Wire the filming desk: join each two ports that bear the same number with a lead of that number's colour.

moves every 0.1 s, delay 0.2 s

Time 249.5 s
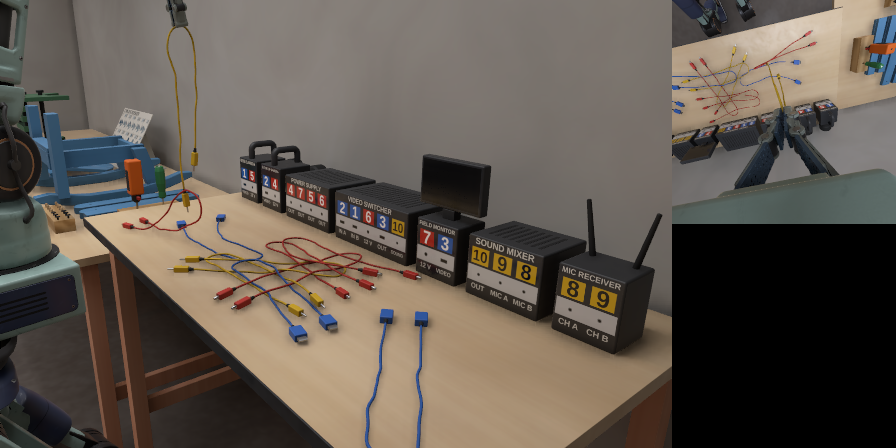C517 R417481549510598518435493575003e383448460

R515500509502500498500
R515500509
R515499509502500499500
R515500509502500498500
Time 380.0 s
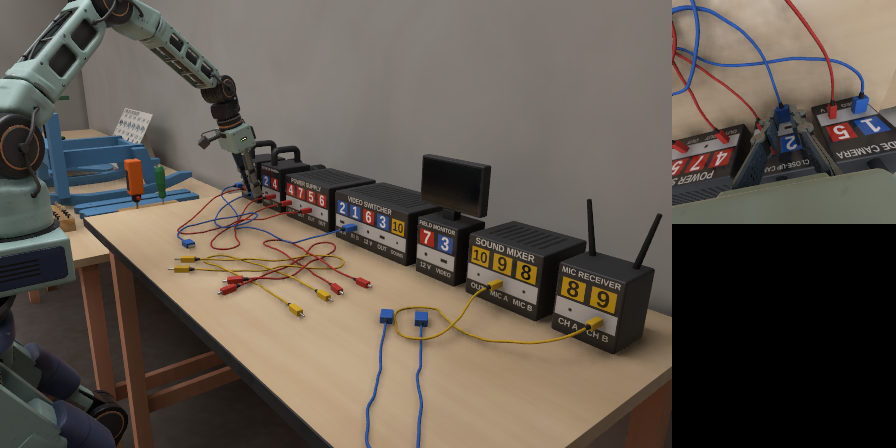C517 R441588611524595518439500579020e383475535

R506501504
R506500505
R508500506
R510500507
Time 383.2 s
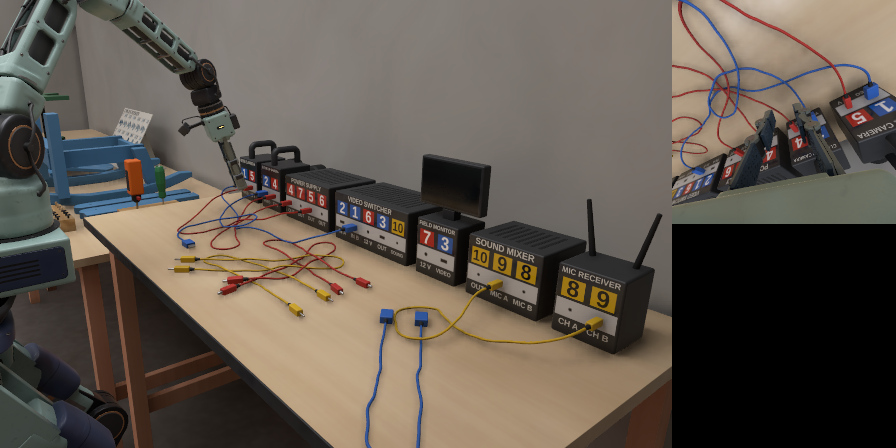C517 R433578593529595510470499595034e371465528

R478500440499539501500
R479500440498539500500
R479499440498538500500
R478499442499538500500
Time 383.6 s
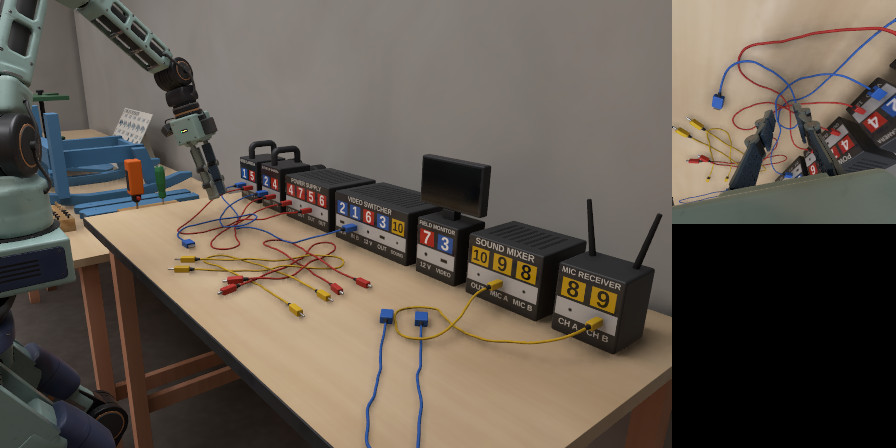C517 R423578567529595493527498596034e358458520

R480501447499535500500e489493487
R485508460498526500500
R491516475498516500500
R496520488499509500500
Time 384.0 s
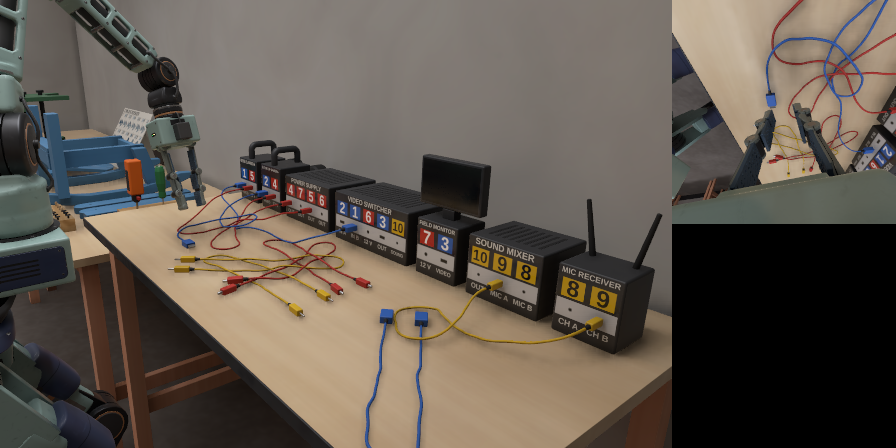C517 R414578543522595479572499569034e352454512

R499518497
R500511500
R500505500
hold
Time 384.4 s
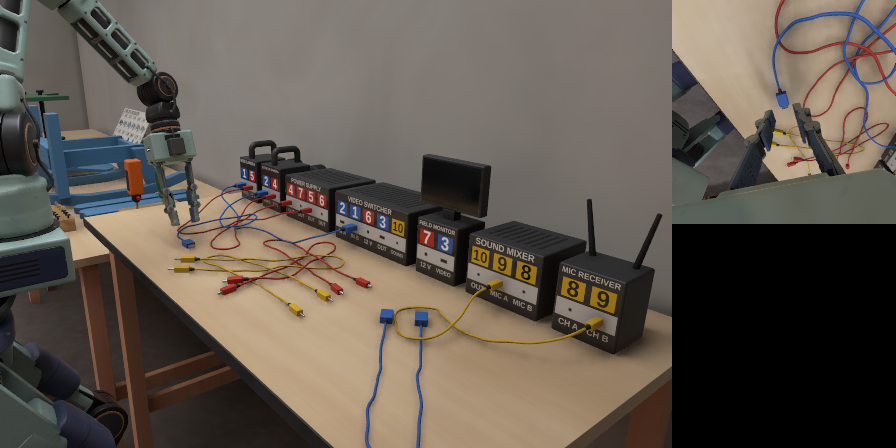C517 R413586539519595476579499561034e351456516

hold
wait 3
R501509500
R502518500
R501522500
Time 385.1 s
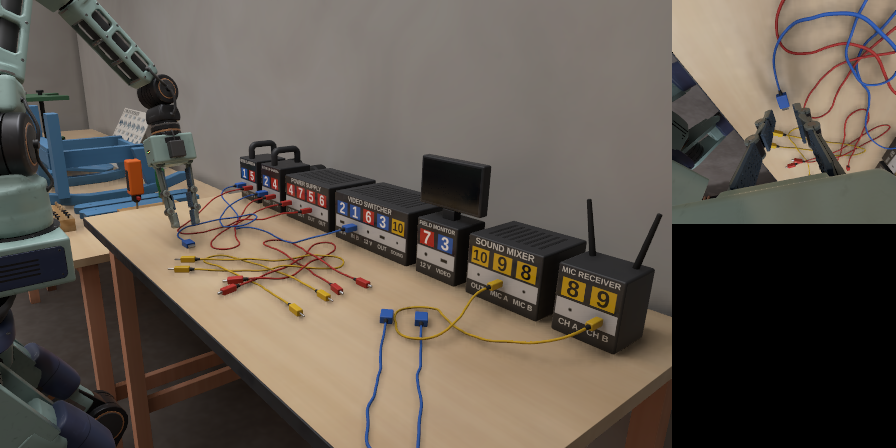C517 R413586539519595476579500561034e352457517

R500521500
R500515500
R501508500500500500466
R500503500
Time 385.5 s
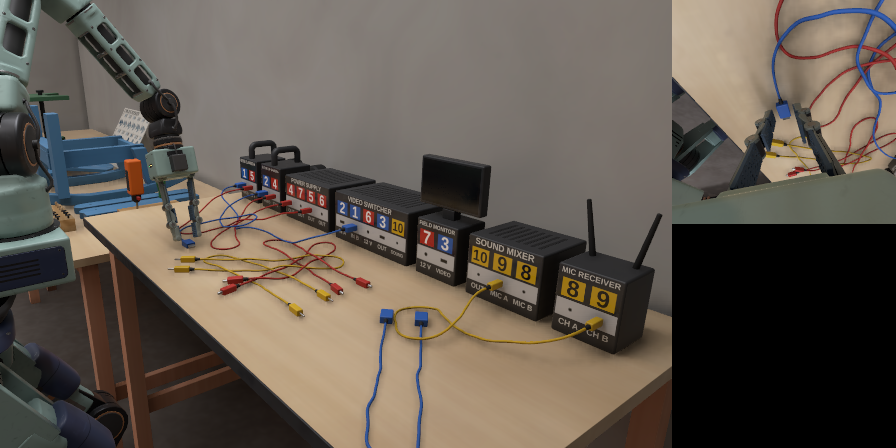C517 R413595539519595475579500561034e353461524

hold
hold
R500500500
hold
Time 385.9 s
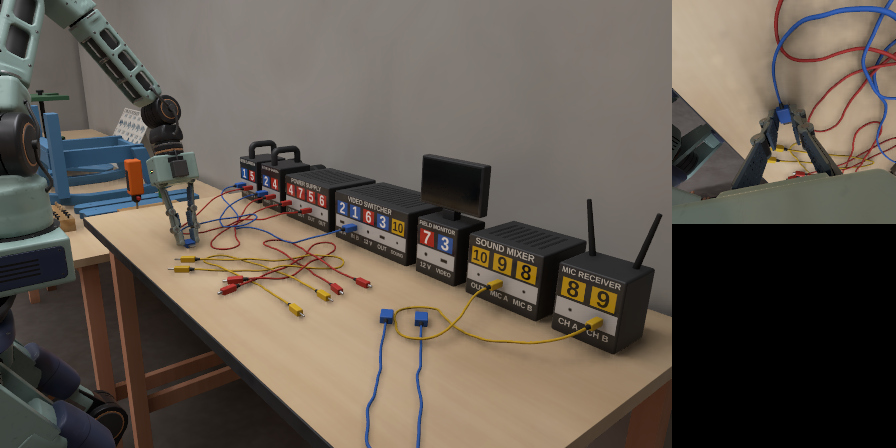C517 R413597538519595475579500561020e353462526

hold
hold
R500491500
R501480500
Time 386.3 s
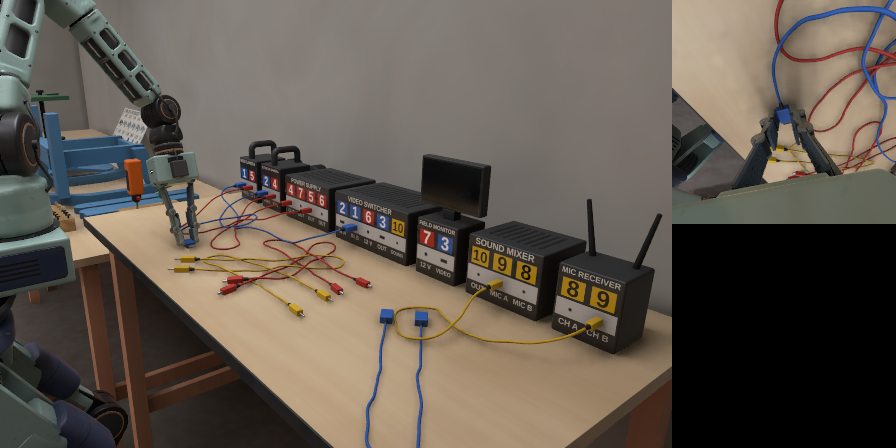C517 R413597538519595475579500561020e353462526

R507468500500496500500
R517462499500490500500
R533467498499480500500
R549477498499471500500
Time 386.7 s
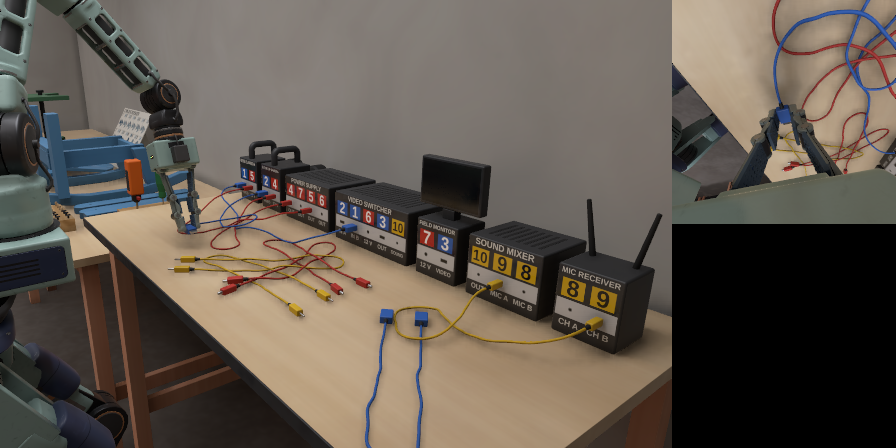C517 R415587539520595477576499564020e353458520

R559489500499466500500
R562497499500463500500
R560500499501463499500
R557501499501465499500
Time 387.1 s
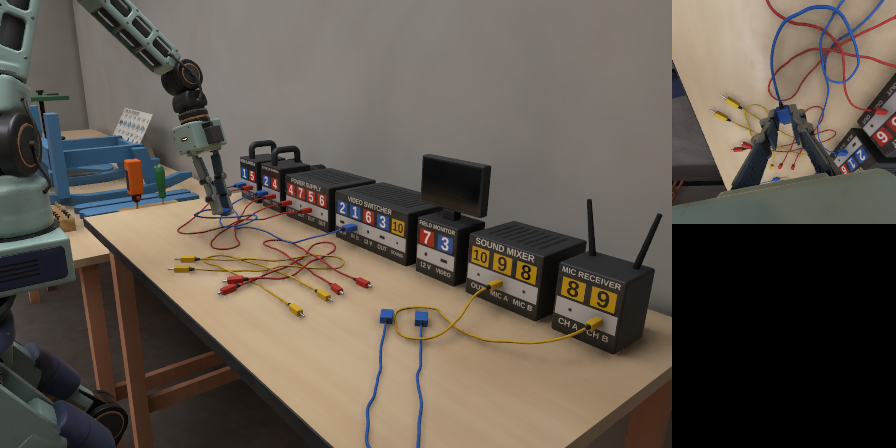C517 R437579538527595487541501591020e362453511

R556500500500465499500
R555501500500466500500
R555500499501466500500
R555501499501466500500
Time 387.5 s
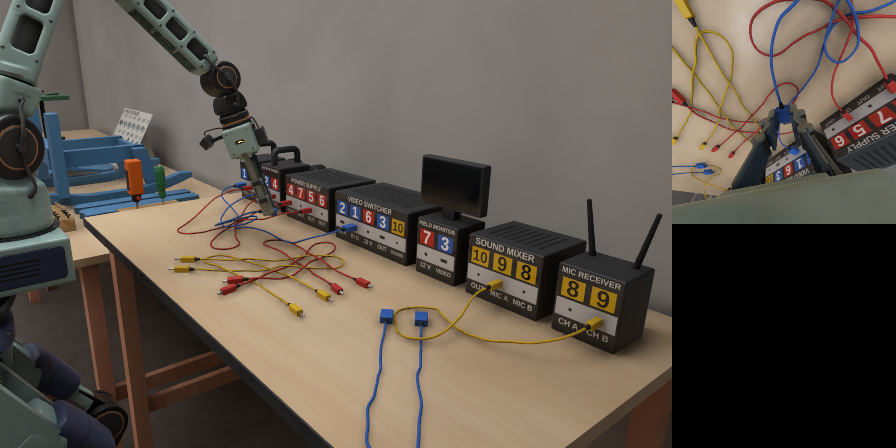C517 R462579538530595503489501599020e379454507

R550505502501470500500
R541515506501479499500
R530521509500487499500
R518520509
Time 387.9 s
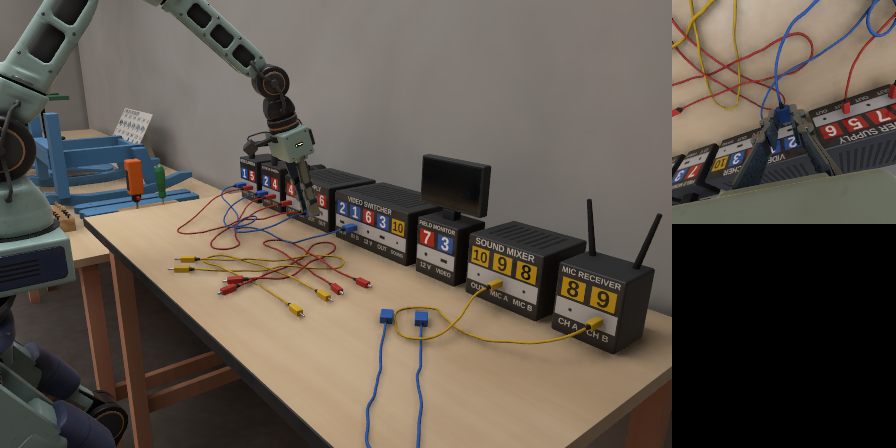C517 R485580538525595516446500584020e400460500

R509514507
R504507505
R502502503
hold
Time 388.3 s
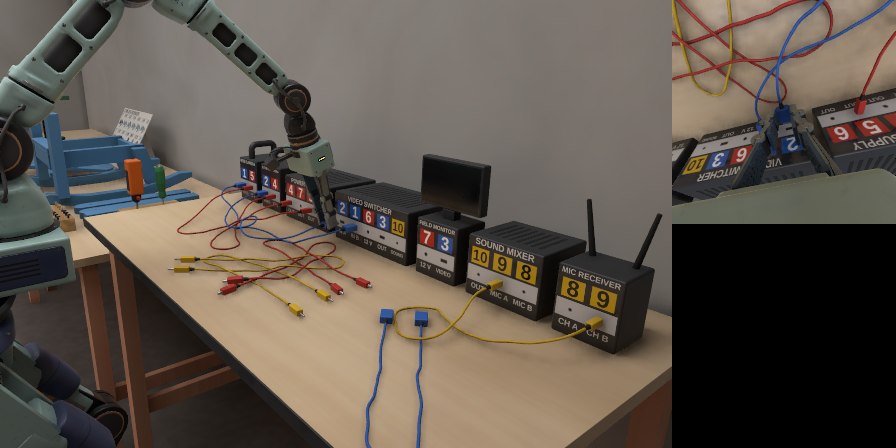C517 R492587542524595518440500580020e411467501

R500500501
hold
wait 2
R502499502500499501500
R504498503499499501500
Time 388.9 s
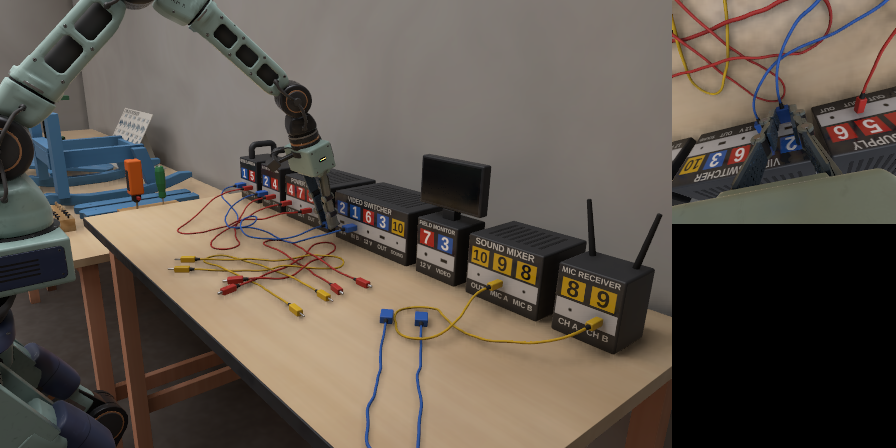C517 R493588542525595518440500580020e411468502

R506499504
R506500505
R507500506
R509500507
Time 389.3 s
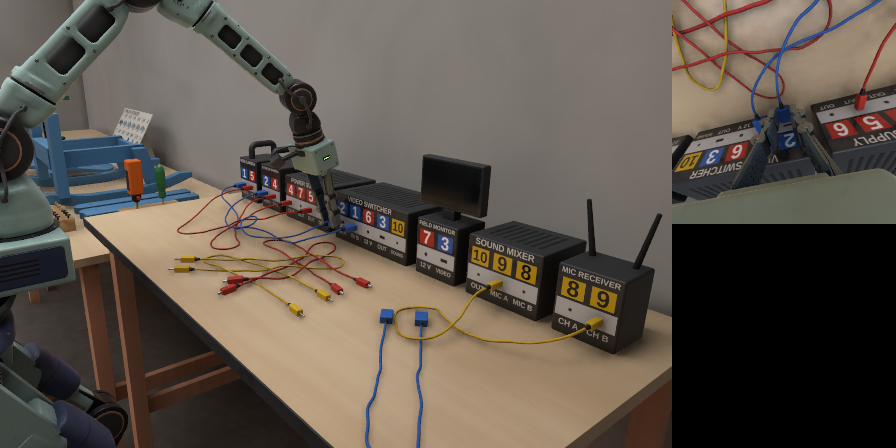C517 R495587544524596517439501579020e412469503

R511499509
R513499510
R512500510
R509500507
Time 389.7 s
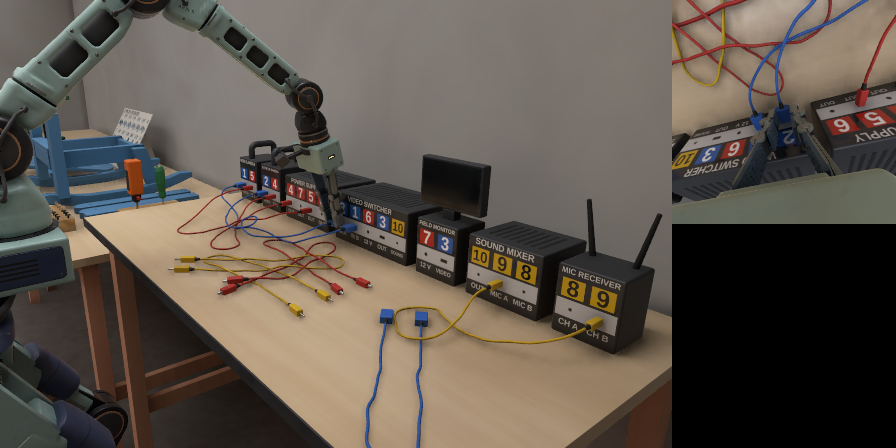C517 R496587545521596516439500579020e414472504

R503500503
R499499499
R498499499
R498499499
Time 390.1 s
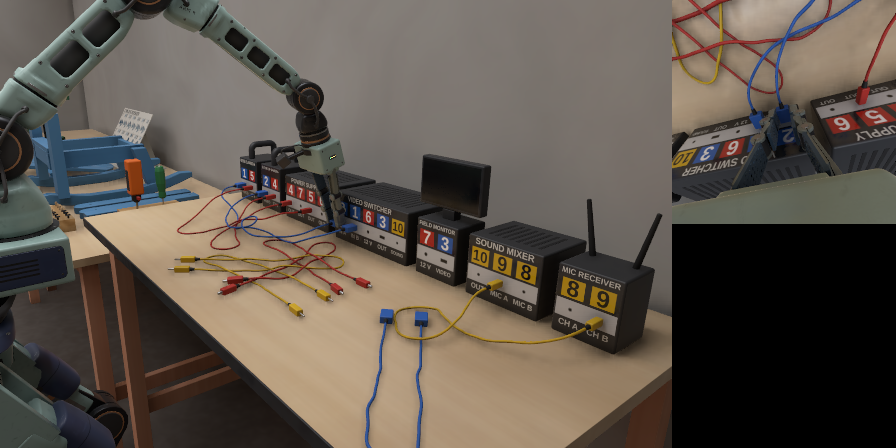C517 R497587545523596517439501579020e414472504

hold
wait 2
R498499499500500501514
hold
R499499500500500500500
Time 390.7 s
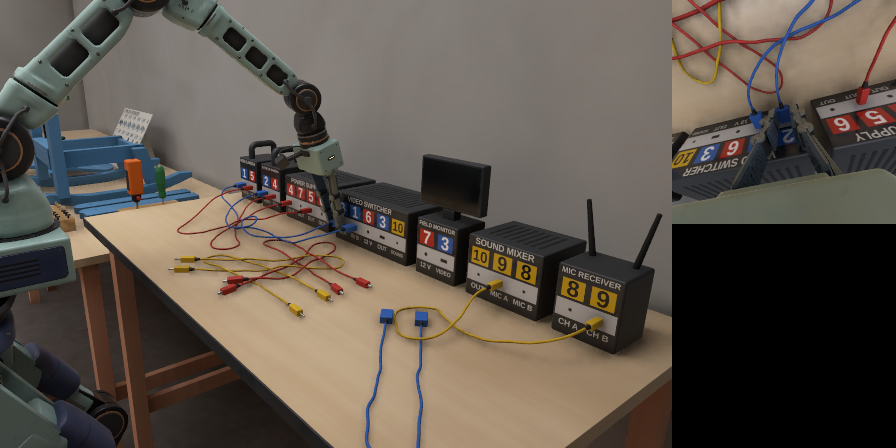C517 R497588545524596517439501579020e414471504

hold
R500500500
hold
hold
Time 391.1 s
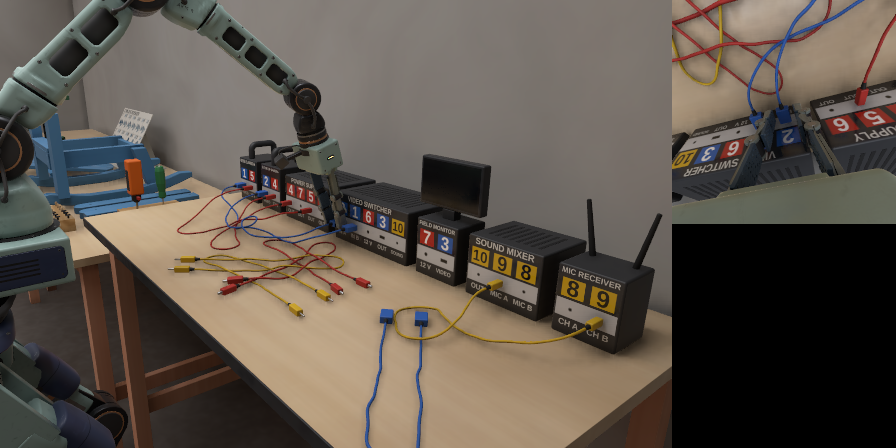C517 R496587545523596517439500579034e413471504

R492490494
R483480487
R477477482
R478483483
R486491490
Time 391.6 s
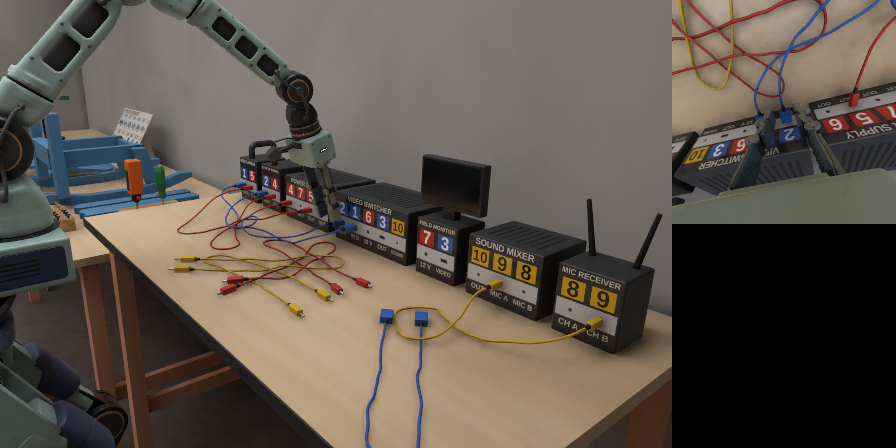C517 R491582541524596518439500579034e410467501

hold
hold
hold
hold
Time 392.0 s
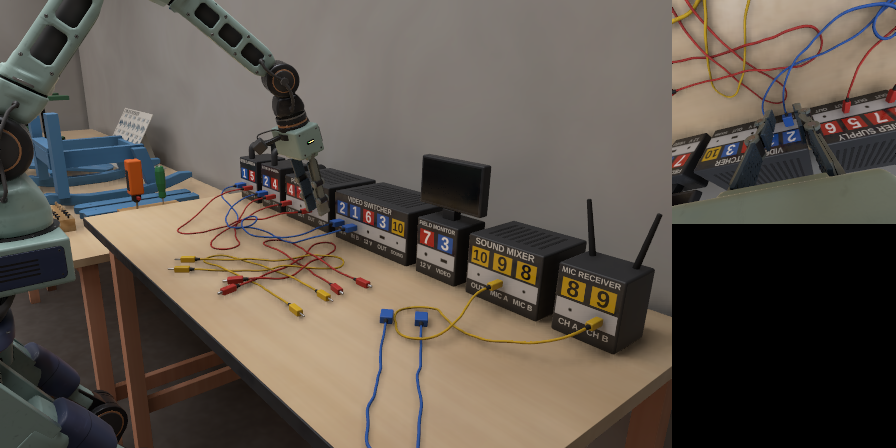C517 R486578538524596518439500579034e403461497

B500496500
B500490500
B500484500
B500478500
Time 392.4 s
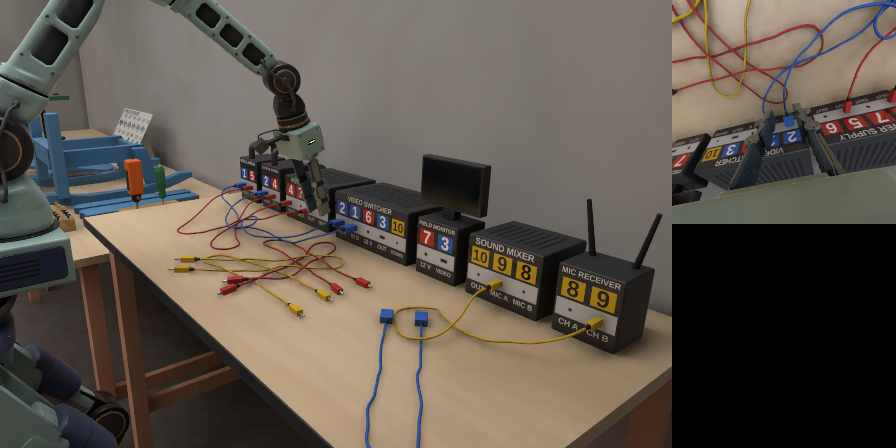C517 R487578537523596517439501579034e404461497

B500473500
B500469500
R500500499 B500467500
B500466500
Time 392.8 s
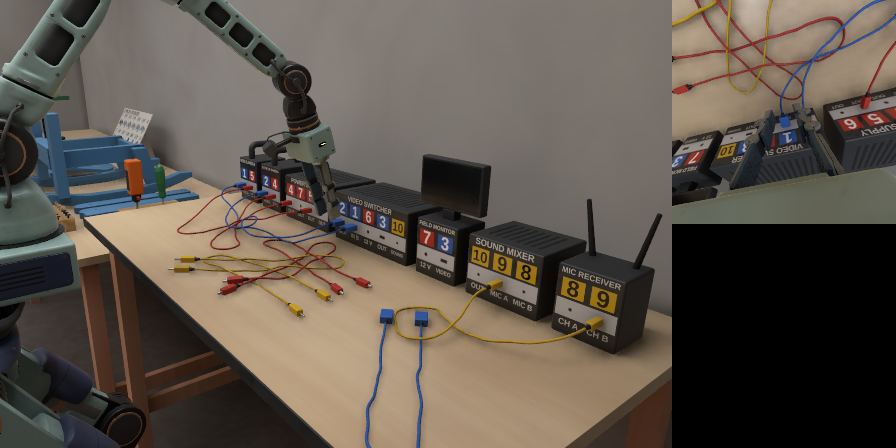C517 R492578530523596517439501579034e409461490

B500467501
B500468501
B500471500
B500476500
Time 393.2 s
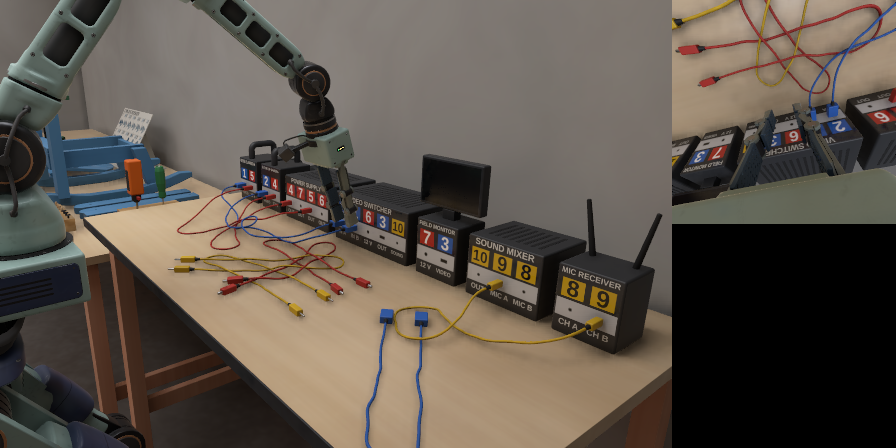C517 R502578517523596517439500579034e418461478

B500481500
B500487500
B500493500
hold
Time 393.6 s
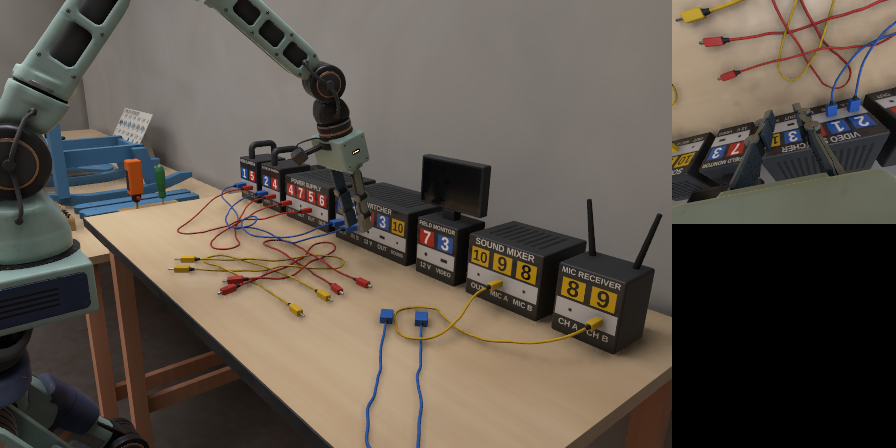C517 R508578509523596517439500579034e425461469

hold
hold
hold
R500500500500501500500
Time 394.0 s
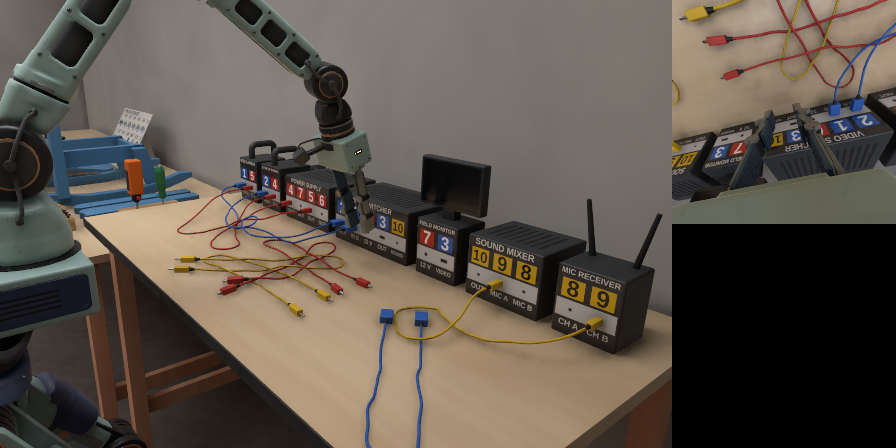C517 R509578508523596517439500579034e426461468

R498500501499506501500
R496500503499513502500
R492500506498524504500
R488500508497533506500
R486499510498538508500
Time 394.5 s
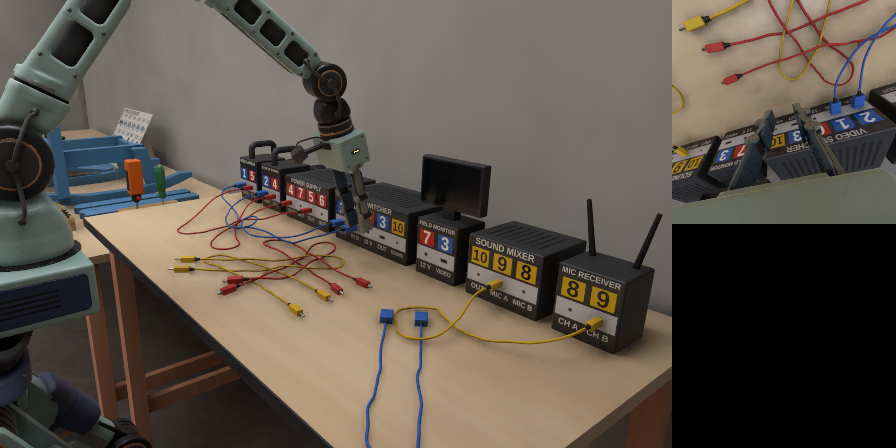C517 R508578509523596515444500583034e425461470

R486499509499541508500
R487500509500541508500
R487502509501537508500
R491509507502528506500
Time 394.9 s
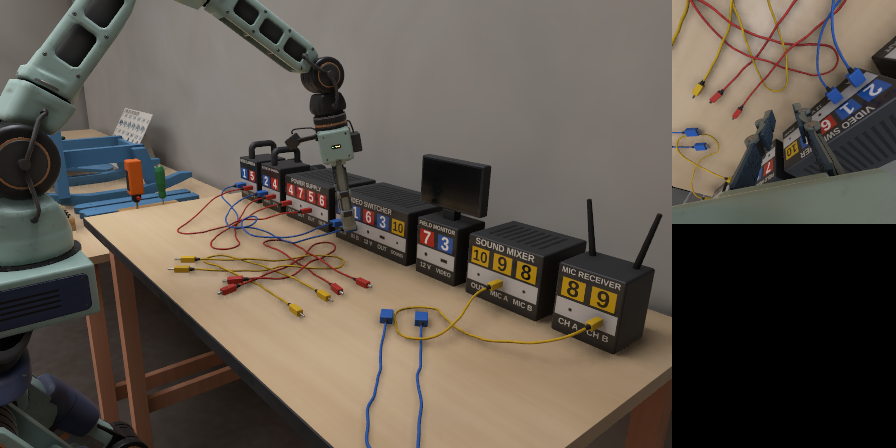C517 R502578512516599500500500600034e421465482

R494516504501518503500
R497519502500509501500
R499518501
R501512500501500500500
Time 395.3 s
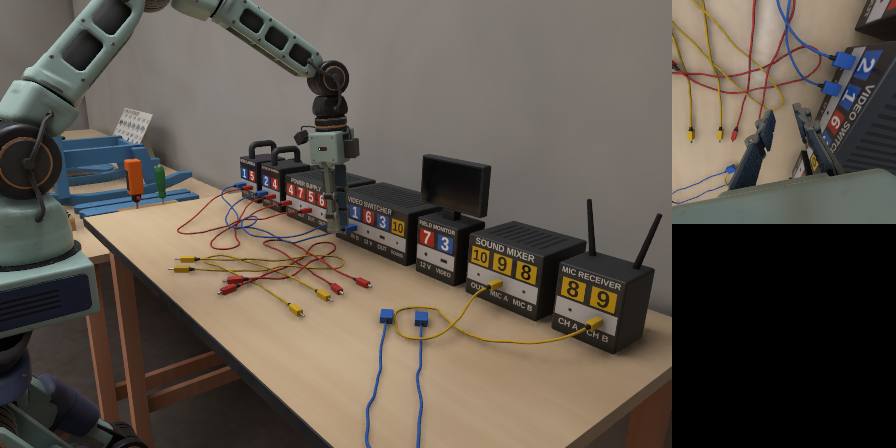C517 R498582515507600497542500591034e422469489

R500505499
hold
R500500500
hold
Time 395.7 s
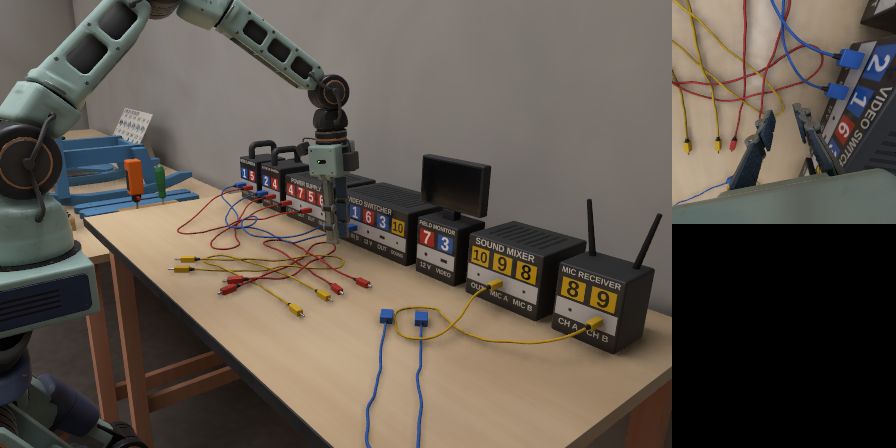C517 R498587515506600497544500590034e424471490

hold
hold
R500506500500500500482
R500512500
R499516500
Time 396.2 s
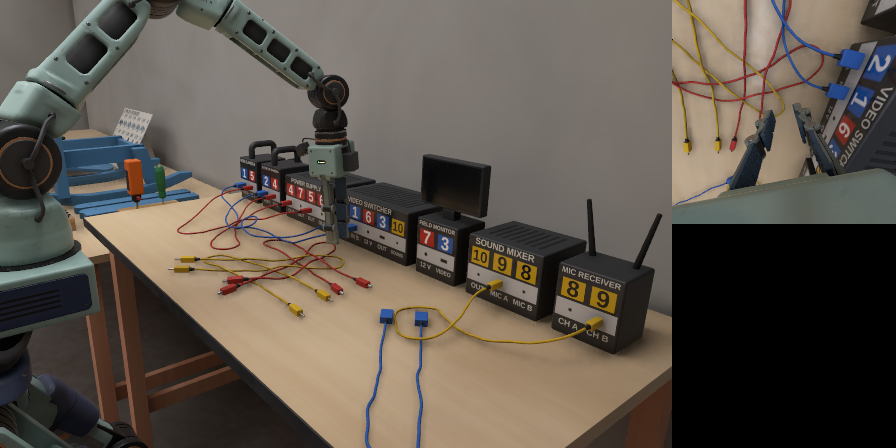C517 R498587515507600497544500590034e424471490

R499517500
R500516500
R500514499
R501510500
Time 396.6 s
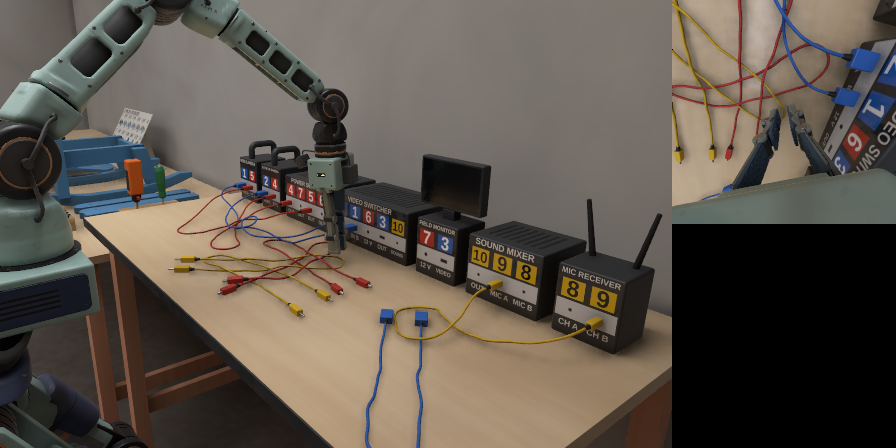C517 R498594515506600497544500590016e426474491

R500507500
R500504500
hold
hold
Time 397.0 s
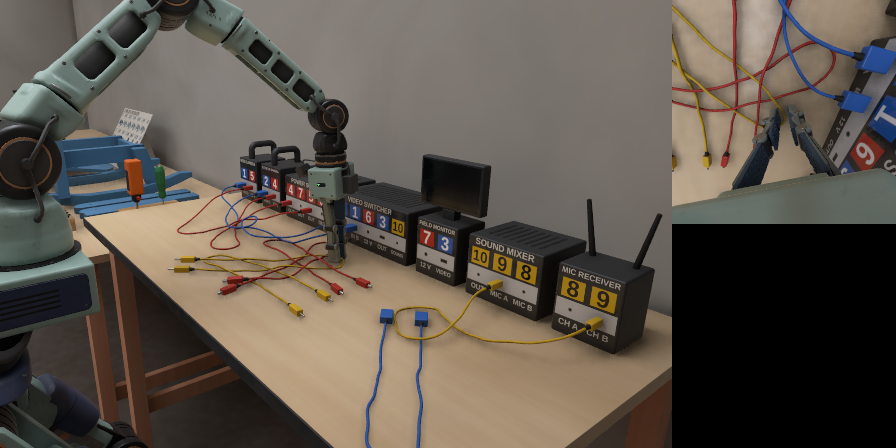C517 R498598515506600497544500590016e427476493

R500501500500500500484
hold
hold
hold
hold
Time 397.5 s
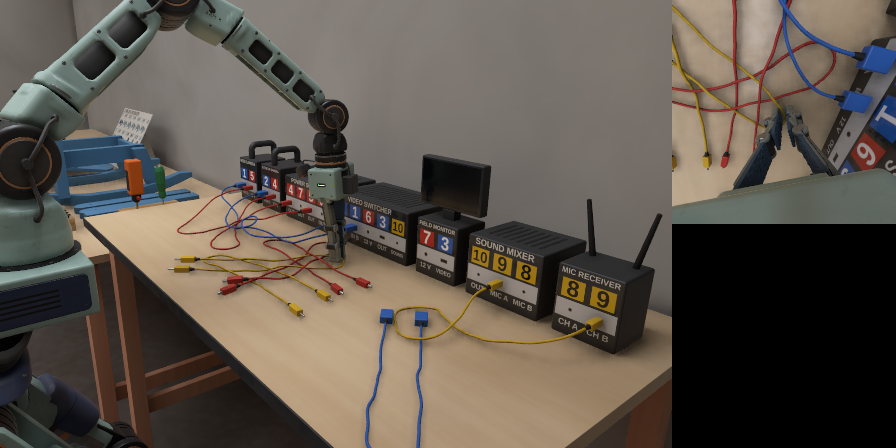C517 R498598515506600497544500590004e427476493

hold
hold
hold
R500496500
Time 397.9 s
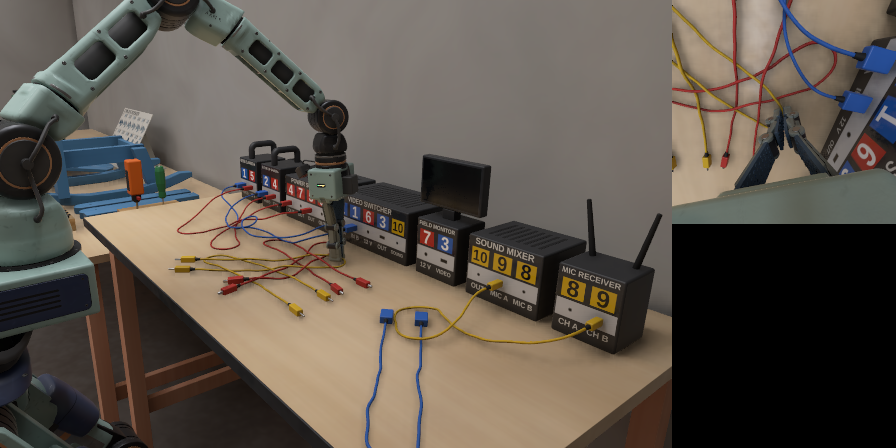C517 R498598515506600497544500590002e427476493

R500491500
R500484500
R499476500
R499466499
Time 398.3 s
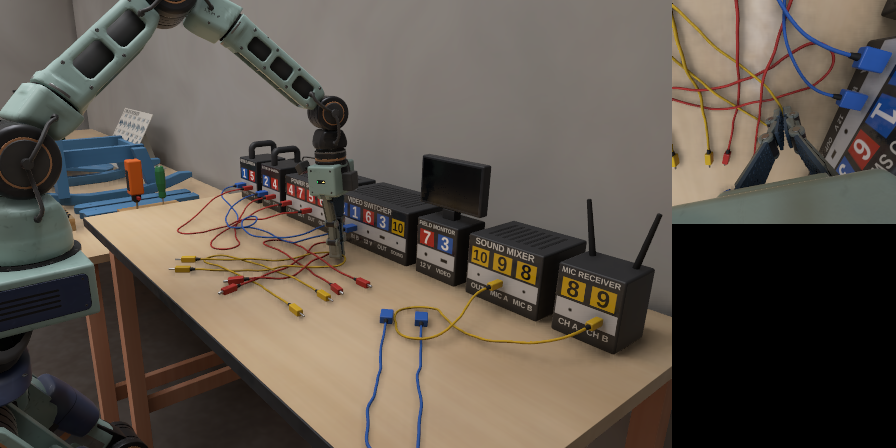C517 R498596515507600497544500590002e427475492

R498459499
R497453499
R496451499
R496448499
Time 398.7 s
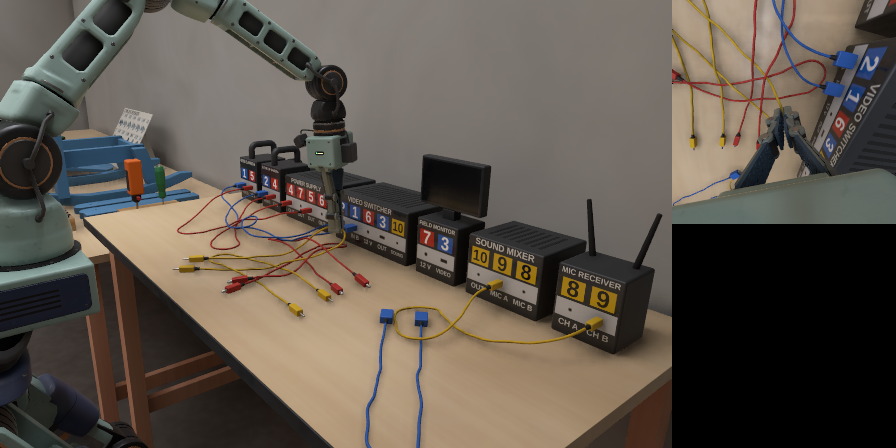C517 R497580515507600498544499590002e422469488

R495448499
R494449498500500500500
R494449497500500499500
R493449498501500499500
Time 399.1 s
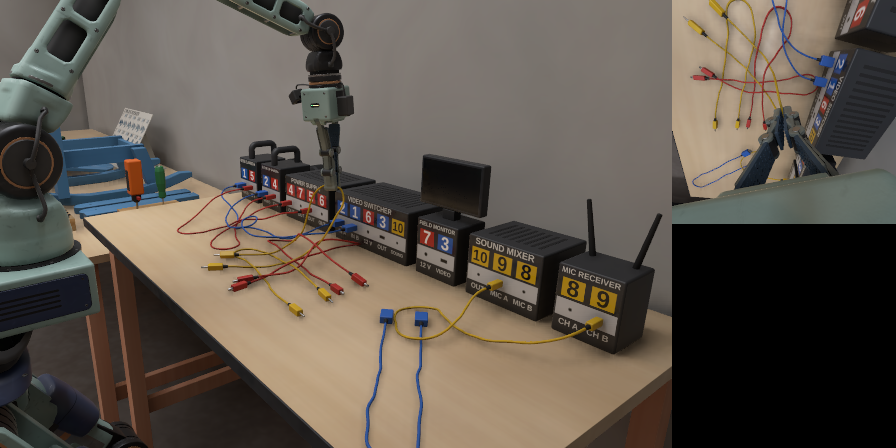C517 R495557515507600498544499590002e415461482

R492448498501500499500
R492449498
R493449498500500499500
R493449498500500499500
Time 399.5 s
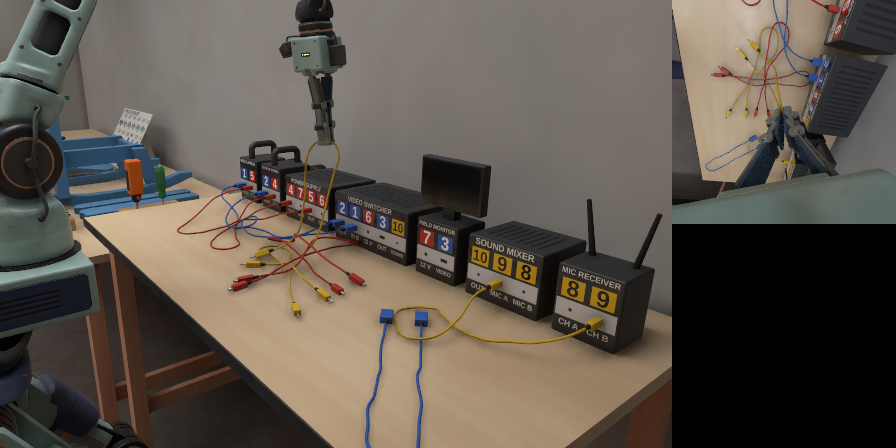C517 R492535514509600499544497590002e409455476

R493449499501500499500
R494449499
R495450499500500499500
R496453499501500499500
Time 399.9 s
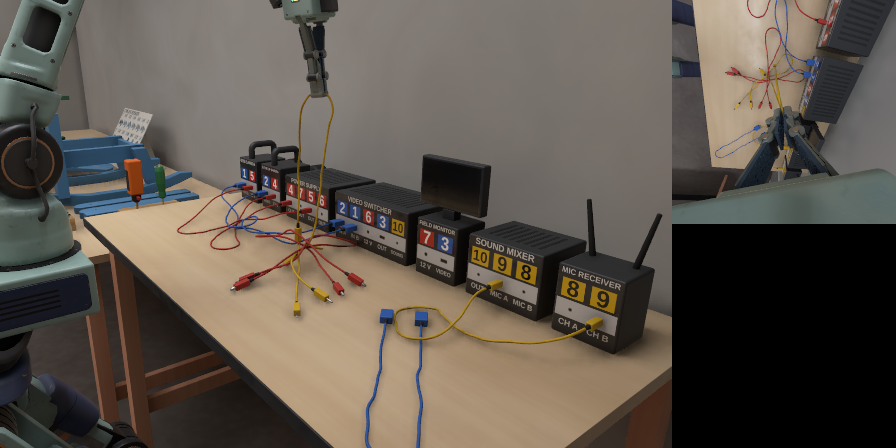C517 R489512513511599500544495590002e405453471

R496457499501500498500
R498465499503500496500
R498473500504500494500
R499481499503500495500
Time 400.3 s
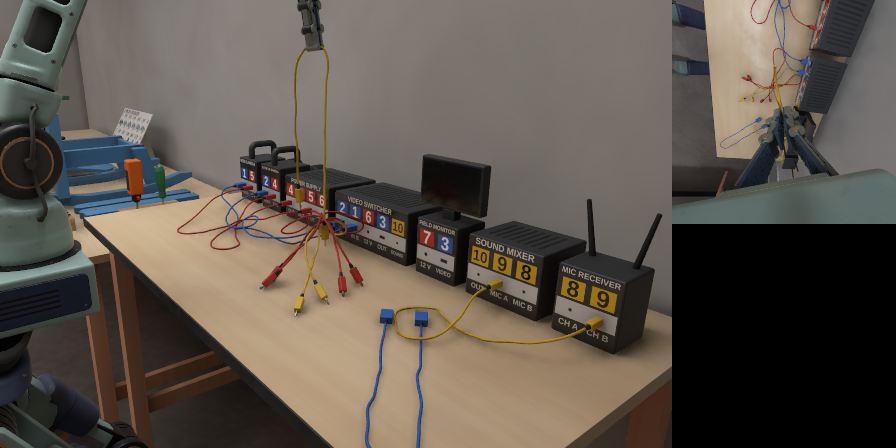C517 R488492513514599502544492590002e406453471

R499488500502500496500
hold
hold
hold
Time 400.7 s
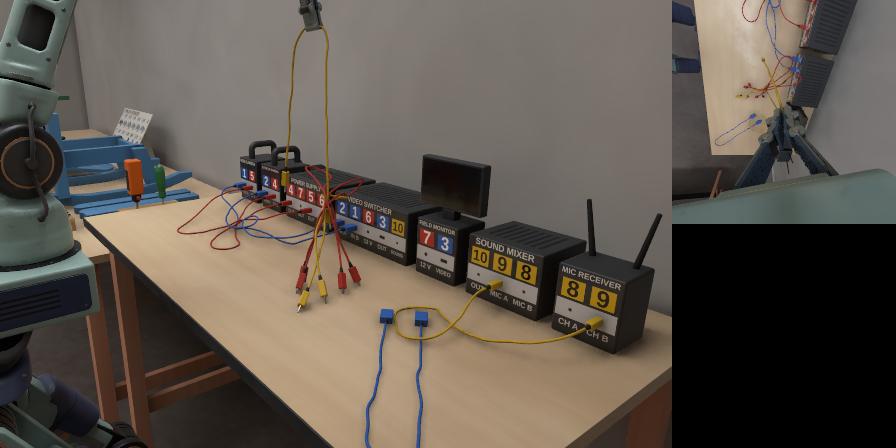C517 R487484513521598506543485589002e404451468

hold
hold
hold
hold
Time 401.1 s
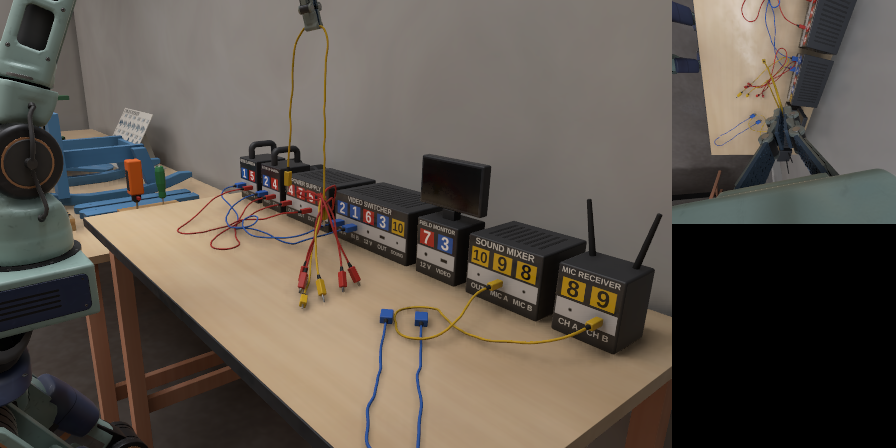C517 R487484513521598506543485589002e403451468

hold
hold
hold
hold
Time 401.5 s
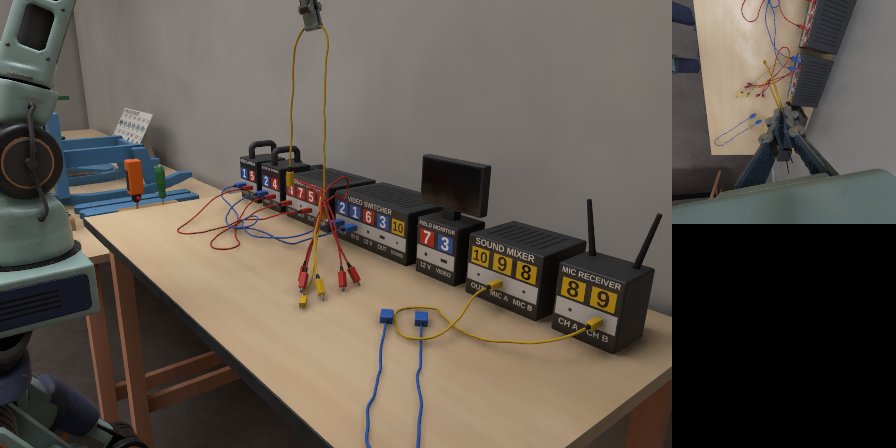C517 R487484513521598506543485589002e403451468

hold
hold
hold
hold
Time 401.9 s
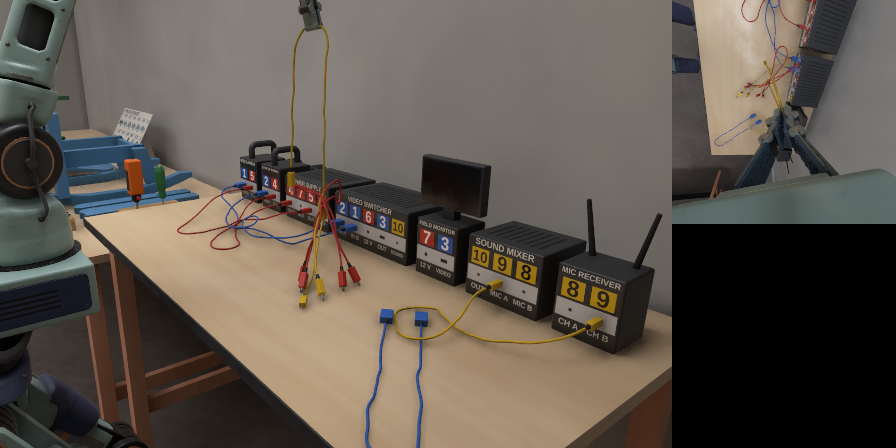C517 R487484513521598506543485589002e403451468

hold
hold
hold
hold
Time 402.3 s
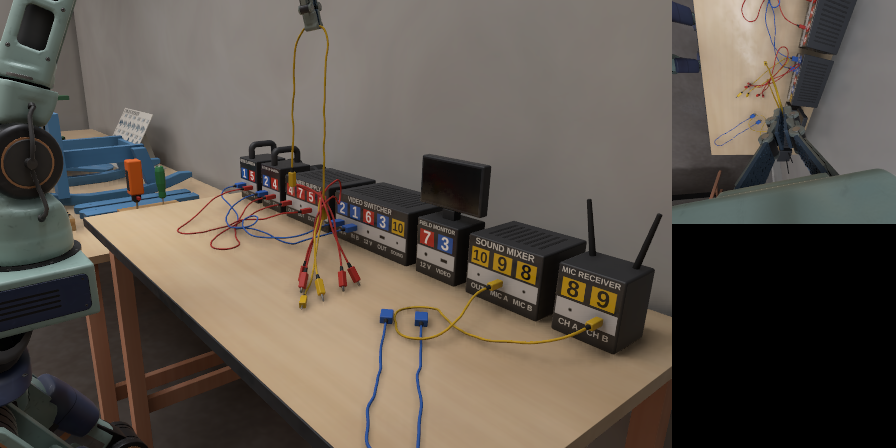C517 R487484513521598506543485589002e403451468

hold
hold
R497502500500500501500
R492506500499500503500
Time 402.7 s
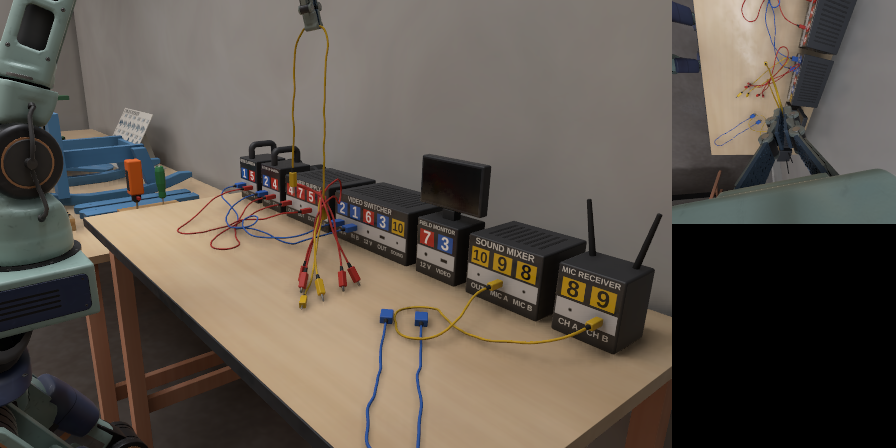C517 R487484513521598506543485589002e403451468

R484511501497500505500
R477516502496500506500
R470521503497500505500
R467523503498500504500
